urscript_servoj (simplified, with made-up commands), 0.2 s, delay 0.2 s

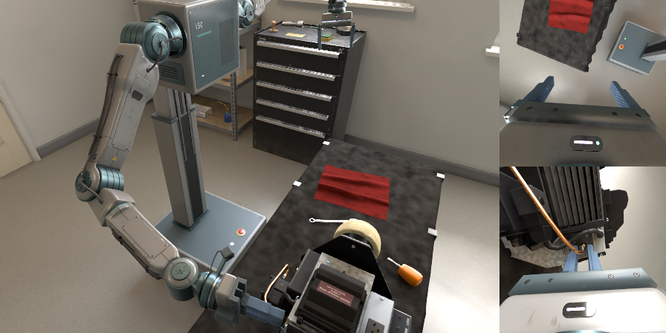R joints 5 45 74 140 -21 -1, 671 -577 187, 98 17 -7, 8 -9 99, 17. L joints 6 104 125 -70 71 -41, 429 404 423, 19 -23 -96, -95 -29 -12, 110. Torso joints 778. Camera 774 -856 776, -41 69 -60, 86 51 0
right: servoj([0.0947, 0.7870, 1.2970, 2.4420, -0.3646, -0.0120])
right: rq_move(215)
left: servoj([0.1055, 1.8102, 2.1900, -1.2292, 1.2322, -0.7120])
left: rq_move(0)
set_torso([0.778])

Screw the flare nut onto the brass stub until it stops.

right: servoj([0.1199, 0.8198, 1.2812, 2.2495, -0.4651, -0.5689])
left: servoj([0.1023, 1.8140, 2.1896, -1.2273, 1.2279, -0.7136])
